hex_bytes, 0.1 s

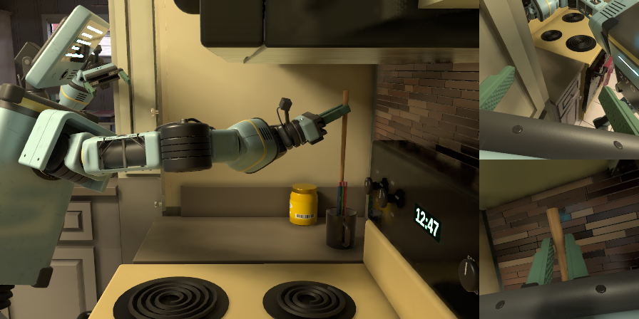R 262 100 1117, 90 -43 10, 12 2 -99, 16. L -428 58 1483, 54 37 -76, -84 30 -45, 110. Camera 459, 0 20 98, 100 0 0

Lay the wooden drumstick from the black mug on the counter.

8007FF800800800800FFD800800800800800800000
